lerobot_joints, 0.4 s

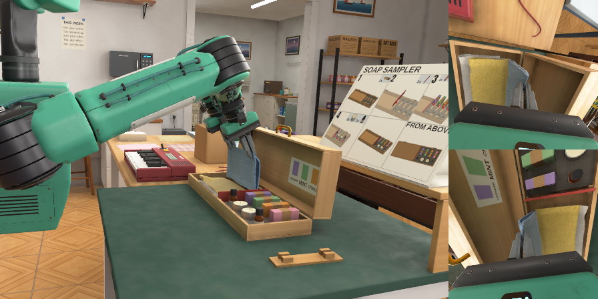R joints 114 -6 -110 70 -85 70 -14, 680 148 155, 44 0 -90, -90 1 -44, 4. L joints 97 54 -86 100 77 -80 -44, 680 316 154, 44 -1 -90, 90 -1 44, 4. Torso joints 455. Base. Camera 153 -957 379, 36 92 -17, 93 -36 5
{"right_j1.pos": 113.7, "right_j2.pos": -6.2, "right_j3.pos": -110.1, "right_j4.pos": 69.8, "right_j5.pos": -85.3, "right_j6.pos": 70.4, "right_j7.pos": -13.7, "right_grip.pos": 4, "left_j1.pos": 96.9, "left_j2.pos": 54.4, "left_j3.pos": -86.0, "left_j4.pos": 99.9, "left_j5.pos": 77.2, "left_j6.pos": -80.3, "left_j7.pos": -44.4, "left_grip.pos": 4, "t1.pos": 454.8, "forward.pos": 0.0, "left.pos": 0.0, "turn_left.pos": 0.0}

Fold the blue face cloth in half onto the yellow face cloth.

{"right_j1.pos": 112.7, "right_j2.pos": -6.8, "right_j3.pos": -110.4, "right_j4.pos": 67.1, "right_j5.pos": -85.6, "right_j6.pos": 70.2, "right_j7.pos": -15.6, "right_grip.pos": 2, "left_j1.pos": 96.3, "left_j2.pos": 53.2, "left_j3.pos": -86.0, "left_j4.pos": 97.4, "left_j5.pos": 76.7, "left_j6.pos": -79.6, "left_j7.pos": -45.4, "left_grip.pos": 2, "t1.pos": 454.8, "forward.pos": -0.1, "left.pos": 0.0, "turn_left.pos": 0.0}
